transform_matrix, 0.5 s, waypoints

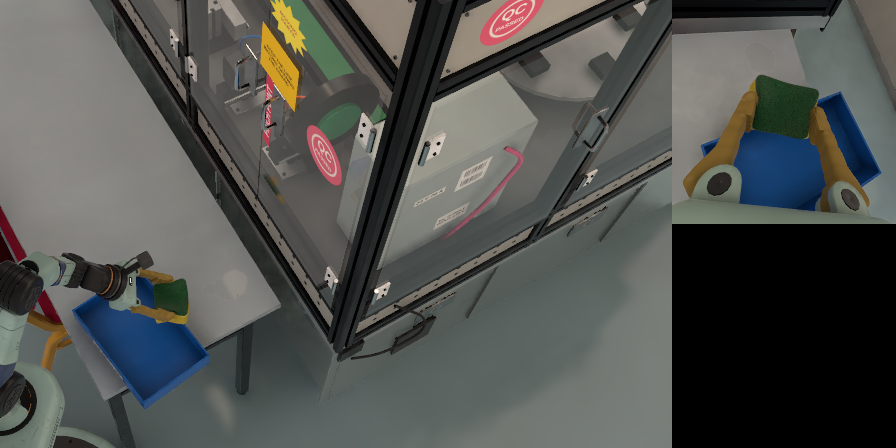R 336 -230 107, 20 -69 -69, -96 -27 0, 63. Camera -408 -504 1963, 47 -2 -88, 16 -98 10
matrix: 0.187 -0.963 0.196 0.336 -0.666 -0.271 -0.695 -0.230 0.722 -0.001 -0.692 0.107; gripper: 0.063

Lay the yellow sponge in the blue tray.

matrix: 0.093 -0.991 0.099 0.290 -0.686 -0.136 -0.715 -0.182 0.722 -0.001 -0.692 0.086; gripper: 0.061
